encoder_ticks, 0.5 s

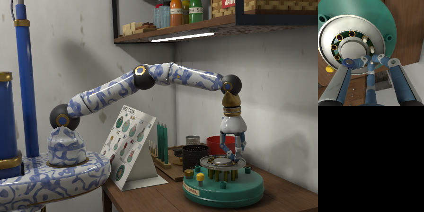R joints 17 60 -42 51 38 77 -3, 588 -346 139, 6 -2 -100, 69 -72 5, 4, tips 0 -8 146, 9 6 146, -9 5 146. Torso joints 532. Base. Camera -107 -1376 500, 37 92 -14, 93 -38 -3
2241,2726,1569,2631,2482,2918,2010,4,0,-8,146,9,6,146,-9,5,146,532,0,0,2048

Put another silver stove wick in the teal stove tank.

2241,2726,1569,2630,2482,2919,2010,17,0,-17,146,16,10,146,-16,9,146,532,0,0,2048
